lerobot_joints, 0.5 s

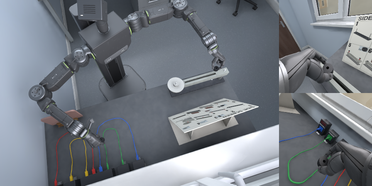R joints 68 86 -75 103 85 -45 22, 505 -411 82, 0 20 -98, 100 -1 0, 16, tips 13 18 104, 13 56 105, 6 38 53, -8 35 48, -18 34 44. L joints 107 71 -109 85 74 -45 76, 627 442 168, 34 -38 -86, -74 -68 1, 16, tips 13 -19 104, 12 -56 105, 6 -38 53, -8 -36 47, -18 -35 43. Torso joints 597. Base. Camera 784 -251 1135, -33 19 -92, 62 78 -6
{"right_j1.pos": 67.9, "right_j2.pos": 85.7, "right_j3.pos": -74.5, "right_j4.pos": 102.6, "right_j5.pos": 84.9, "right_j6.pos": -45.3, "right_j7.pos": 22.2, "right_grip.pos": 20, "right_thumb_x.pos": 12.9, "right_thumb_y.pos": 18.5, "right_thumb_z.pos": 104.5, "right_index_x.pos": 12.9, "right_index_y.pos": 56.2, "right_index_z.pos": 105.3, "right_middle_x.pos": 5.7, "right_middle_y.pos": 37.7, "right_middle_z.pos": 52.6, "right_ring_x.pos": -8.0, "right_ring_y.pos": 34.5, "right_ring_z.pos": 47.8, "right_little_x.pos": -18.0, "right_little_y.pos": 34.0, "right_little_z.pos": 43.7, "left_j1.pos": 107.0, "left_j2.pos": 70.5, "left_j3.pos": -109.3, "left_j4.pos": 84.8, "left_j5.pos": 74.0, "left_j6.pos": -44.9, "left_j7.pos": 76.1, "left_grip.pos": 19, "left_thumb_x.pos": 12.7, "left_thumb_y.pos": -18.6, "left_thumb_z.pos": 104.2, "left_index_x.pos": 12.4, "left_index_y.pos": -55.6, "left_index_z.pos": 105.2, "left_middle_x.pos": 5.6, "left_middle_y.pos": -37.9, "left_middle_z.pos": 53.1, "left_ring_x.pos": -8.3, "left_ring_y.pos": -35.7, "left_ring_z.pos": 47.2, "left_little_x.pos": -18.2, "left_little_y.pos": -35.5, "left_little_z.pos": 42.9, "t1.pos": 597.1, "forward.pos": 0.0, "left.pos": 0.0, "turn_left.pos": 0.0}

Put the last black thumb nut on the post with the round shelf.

{"right_j1.pos": 74.4, "right_j2.pos": 72.4, "right_j3.pos": -75.8, "right_j4.pos": 113.7, "right_j5.pos": 73.7, "right_j6.pos": -54.0, "right_j7.pos": 38.4, "right_grip.pos": 1, "right_thumb_x.pos": 13.8, "right_thumb_y.pos": 32.0, "right_thumb_z.pos": 101.0, "right_index_x.pos": 14.9, "right_index_y.pos": 42.0, "right_index_z.pos": 101.2, "right_middle_x.pos": 5.7, "right_middle_y.pos": 37.3, "right_middle_z.pos": 53.2, "right_ring_x.pos": -8.1, "right_ring_y.pos": 34.6, "right_ring_z.pos": 47.6, "right_little_x.pos": -17.7, "right_little_y.pos": 34.1, "right_little_z.pos": 43.7, "left_j1.pos": 97.7, "left_j2.pos": 60.4, "left_j3.pos": -105.4, "left_j4.pos": 54.4, "left_j5.pos": 92.4, "left_j6.pos": -38.4, "left_j7.pos": 52.9, "left_grip.pos": 1, "left_thumb_x.pos": 14.4, "left_thumb_y.pos": -36.6, "left_thumb_z.pos": 99.2, "left_index_x.pos": 15.2, "left_index_y.pos": -37.5, "left_index_z.pos": 99.3, "left_middle_x.pos": 5.5, "left_middle_y.pos": -37.4, "left_middle_z.pos": 53.3, "left_ring_x.pos": -8.5, "left_ring_y.pos": -35.0, "left_ring_z.pos": 46.8, "left_little_x.pos": -17.8, "left_little_y.pos": -35.0, "left_little_z.pos": 42.9, "t1.pos": 597.8, "forward.pos": -0.1, "left.pos": 0.3, "turn_left.pos": 0.0}
